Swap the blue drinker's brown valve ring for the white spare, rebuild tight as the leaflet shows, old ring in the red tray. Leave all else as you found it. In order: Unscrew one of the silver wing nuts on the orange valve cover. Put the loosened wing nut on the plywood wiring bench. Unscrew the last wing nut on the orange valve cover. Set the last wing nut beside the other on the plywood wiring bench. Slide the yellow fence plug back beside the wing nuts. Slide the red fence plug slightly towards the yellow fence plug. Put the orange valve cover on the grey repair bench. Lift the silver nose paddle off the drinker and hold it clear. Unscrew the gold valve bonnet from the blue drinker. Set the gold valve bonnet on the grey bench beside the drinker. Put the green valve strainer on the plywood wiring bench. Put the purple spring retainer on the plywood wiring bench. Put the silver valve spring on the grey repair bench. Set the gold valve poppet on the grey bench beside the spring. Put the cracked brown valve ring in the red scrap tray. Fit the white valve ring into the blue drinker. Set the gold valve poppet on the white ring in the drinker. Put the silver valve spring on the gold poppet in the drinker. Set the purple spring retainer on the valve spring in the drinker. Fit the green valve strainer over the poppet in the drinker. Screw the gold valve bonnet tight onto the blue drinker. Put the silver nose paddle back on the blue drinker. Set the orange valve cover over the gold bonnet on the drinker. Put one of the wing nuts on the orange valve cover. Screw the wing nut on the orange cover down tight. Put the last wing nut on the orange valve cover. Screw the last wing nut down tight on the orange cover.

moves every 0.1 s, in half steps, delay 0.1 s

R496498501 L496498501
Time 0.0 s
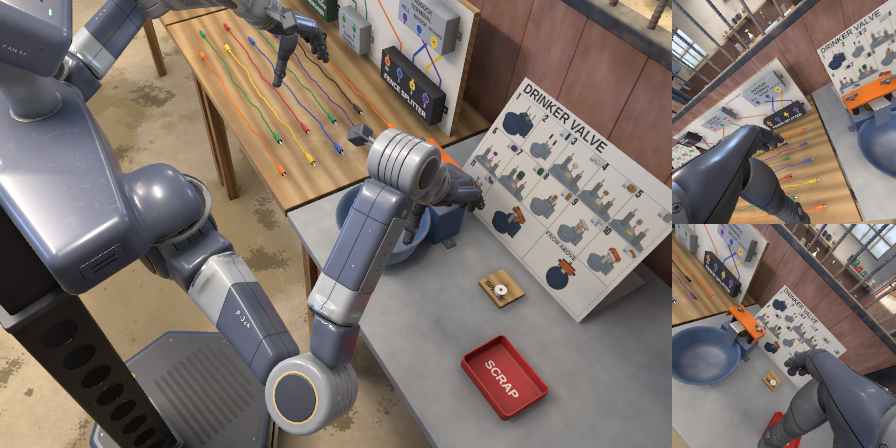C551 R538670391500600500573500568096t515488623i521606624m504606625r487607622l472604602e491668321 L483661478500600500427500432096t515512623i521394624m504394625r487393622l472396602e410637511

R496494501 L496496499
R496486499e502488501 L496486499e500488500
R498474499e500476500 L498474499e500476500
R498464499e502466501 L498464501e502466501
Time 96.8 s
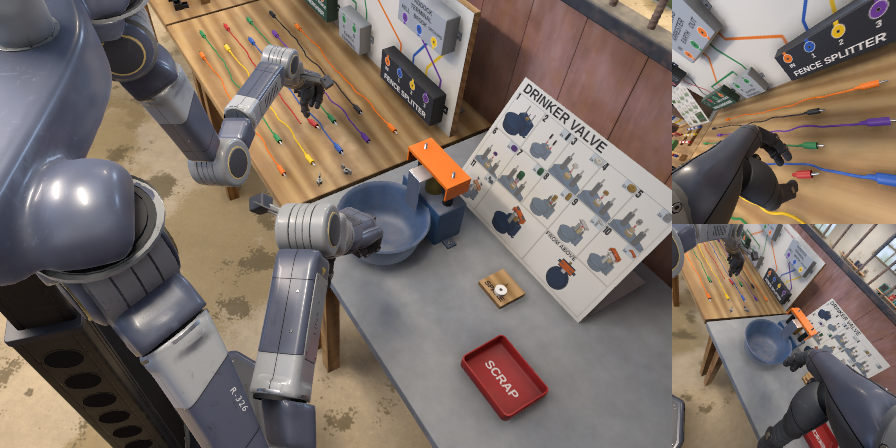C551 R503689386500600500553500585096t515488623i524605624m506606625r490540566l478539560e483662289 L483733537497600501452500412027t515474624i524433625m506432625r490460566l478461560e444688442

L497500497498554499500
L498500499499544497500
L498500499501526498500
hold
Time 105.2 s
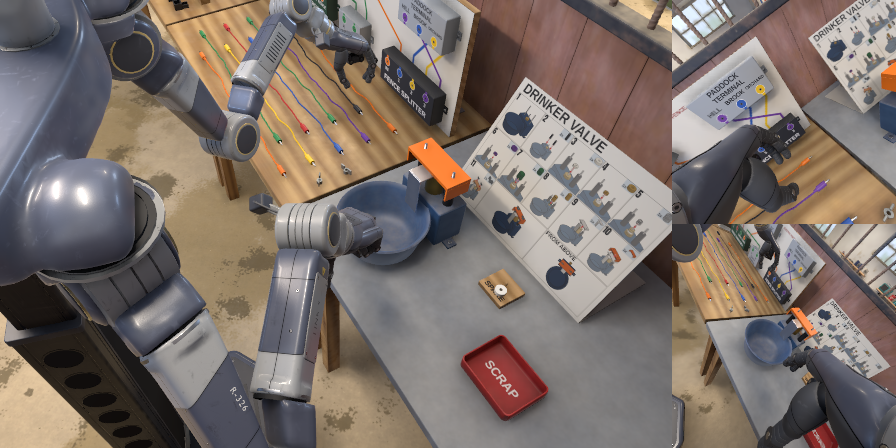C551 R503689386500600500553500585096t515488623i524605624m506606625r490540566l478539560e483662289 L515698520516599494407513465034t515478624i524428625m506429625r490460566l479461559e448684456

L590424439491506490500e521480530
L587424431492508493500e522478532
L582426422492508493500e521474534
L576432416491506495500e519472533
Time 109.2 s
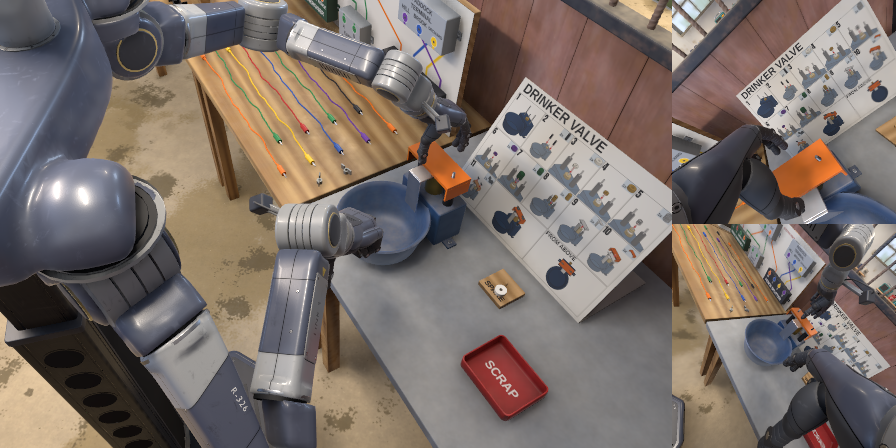C551 R503689386500600500553500585096t515488623i524605624m506606625r490540566l478539560e483662289 L552694454500600500412500453071t515496624i524410625m506411625r490460566l479461559e464644489

L497514501
L498514499499500502500e503500497
L498514499e503500499
L498514499e501504498
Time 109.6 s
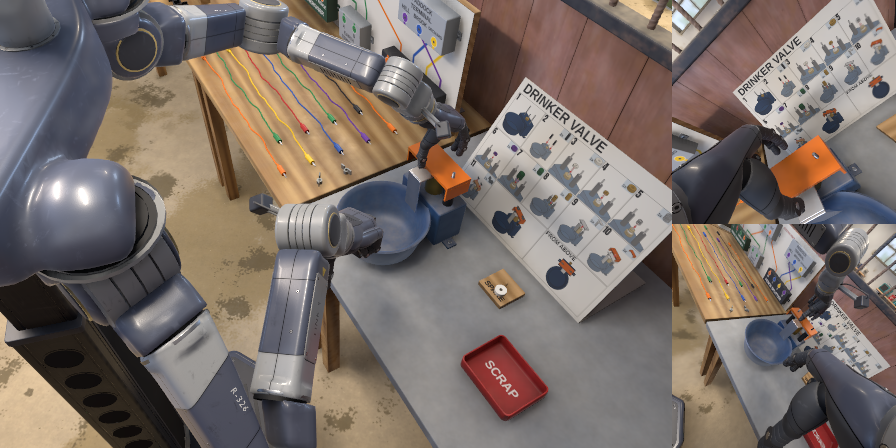C551 R503689386500600500553500585096t515488623i524605624m506606625r490540566l478539560e483662289 L552697454499600500412499452071t515496624i524410625m506411625r490460566l479461559e464644489

L498514499
L498512499
L496508499
hold
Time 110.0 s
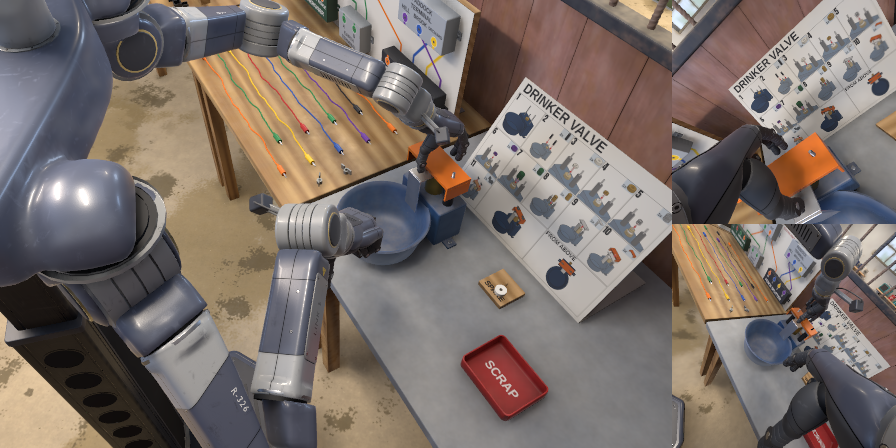C551 R503689386500600500553500585096t515488623i524605624m506606625r490540566l478539560e483662289 L552700454499600500412499452071t515496624i524410625m506411625r490460566l479461559e464646488

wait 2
Lt500495500i500505500m500505500
hold
Li500505500m500505500
Lt500496500i500505500m500505500
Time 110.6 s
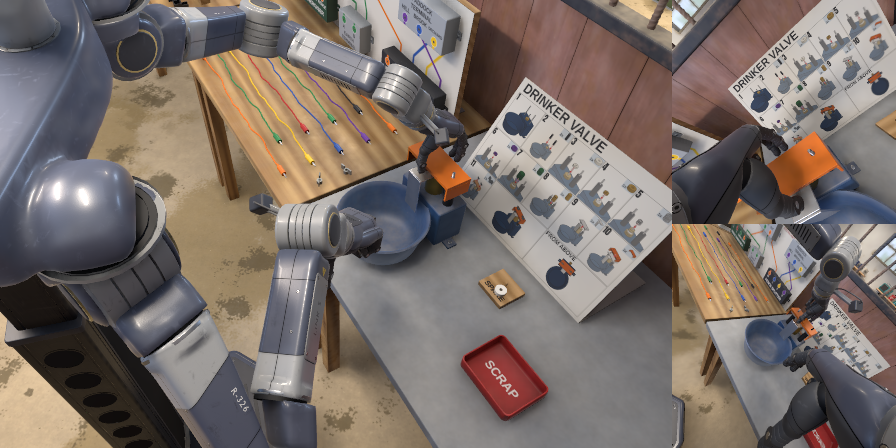C551 R503689386500600500553500585096t515488623i524605624m506606625r490540566l478539560e483662289 L552700454499600500412499452064t515493624i524414625m506414625r490460566l479461559e464646488

Lt500496500i500505500m500505500
Lt500496500i500505500m500505500
Lt500496500i500505500m500501500
Lt501493500i500503500m500503500
Lt501485498i499506499m500507498r500500497l500500498
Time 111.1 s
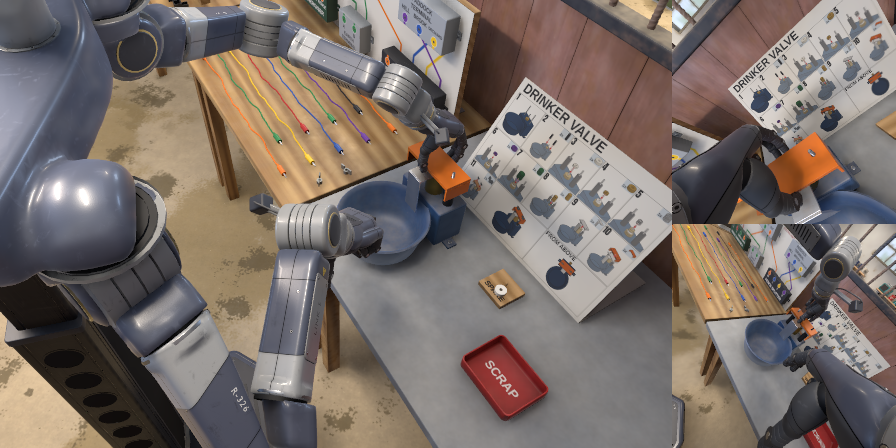C551 R503689386500600500553500585096t515488623i524605624m506606625r490540566l478539560e483662289 L552700454499600500412499452055t515489625i524419626m506419625r490460566l479461559e464646488

Lt502478497i499510499m500511498
Lt501479497r500500497l501500497
Lt501478496i499513498m500513497r500500497l501499497
Lr500500497
Lr500500497l500500498
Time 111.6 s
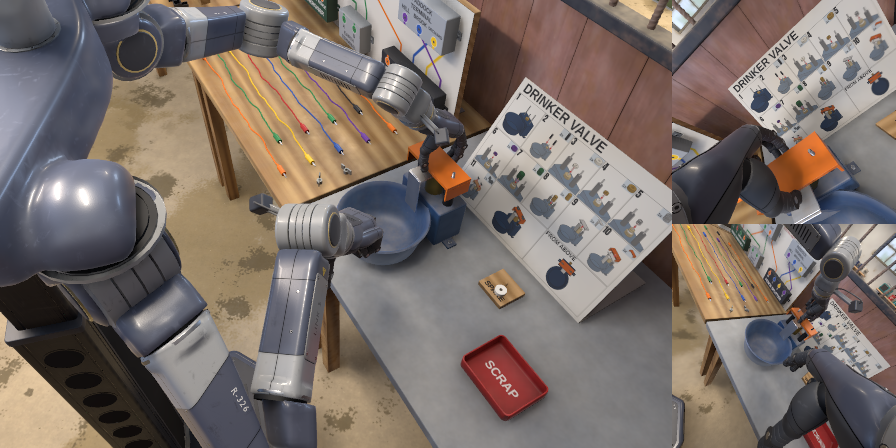C551 R503689386500600500553500585096t515488623i524605624m506606625r490540566l478539560e483662289 L552700454499600500412499452053t515487624i523420625m506420625r490460562l479461556e464646488

Li499512499r500500497l500500498
hold
L498492499m499512498r500499498l500499498
L498480499
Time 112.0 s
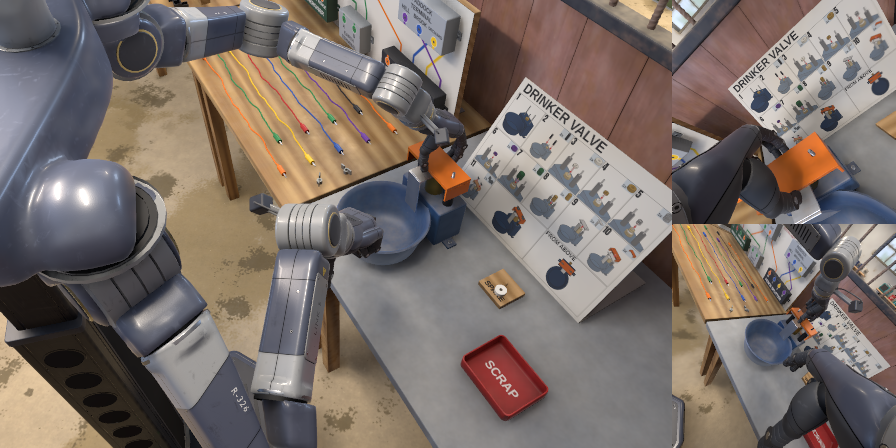C551 R503689386500600500553500585096t515488623i524605624m506606625r490540566l478539560e483662289 L552700454499600500412499452052t515488624i523420625m507420625r491460559l479460553e464646488

L498468499
L498466499r499499499l500499499
L496460500
L491448501e503474510
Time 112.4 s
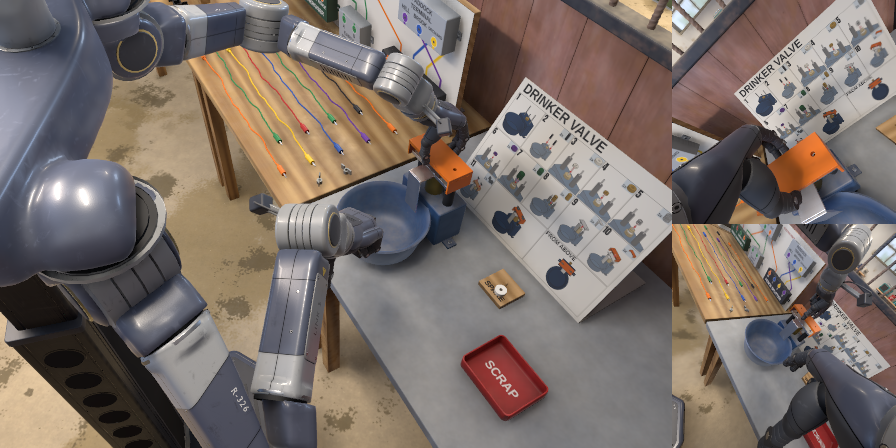C551 R503689386500600500553500585096t515488623i524605624m506606625r490540566l478539560e483662289 L552694454499600500412499452052t515488624i523420625m506420625r490459557l478459552e465644489

L470450505r500499499l500499499e488478521
L435468511e461494534
L409488514e439508541
L397498516500500500500e428514541
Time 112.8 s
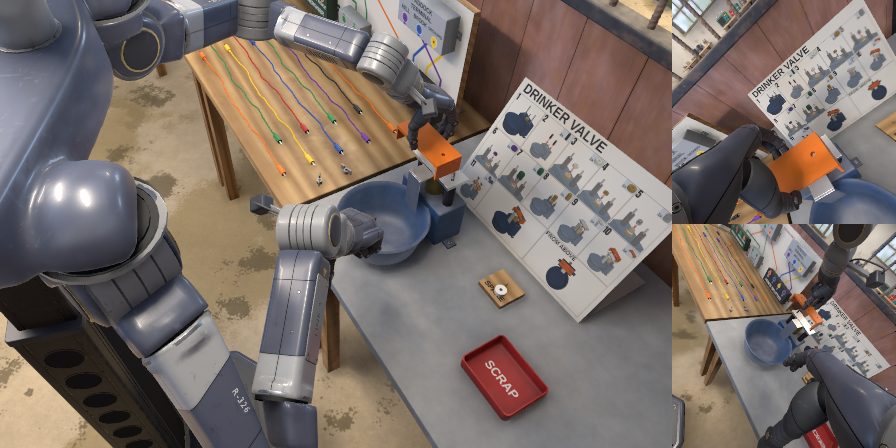C551 R503689386500600500553500585096t515488623i524605624m506606625r490540566l478539560e483662289 L542686456500600500412500452052t515488624i523420626m506420625r490458556l478458551e461640494

L395502517e421516538
L395502517500500500500e416514534
R508500512500504500500 L395502517e412512528
R525500535500508500500 L395502517e407510524
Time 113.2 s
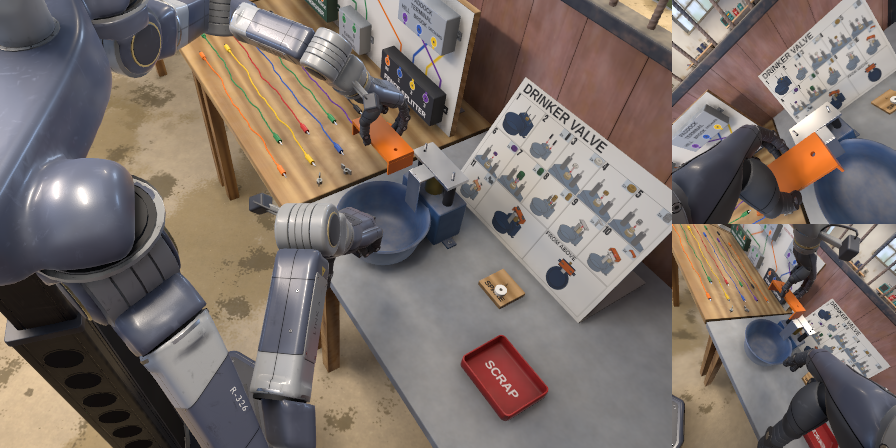C551 R503689386500600500553500585096t515488623i524605624m506606625r490540566l478539560e483662289 L520686460501600500412501452052t515488624i523420626m506420625r490458556l478458551e443644502

R540500558501512498500 L395506517e403506518
R549500573501516498500 L397510518e394504513
R553498579503518499500 L401522517e387502503
R552498580503518497500 L406538515e380502494
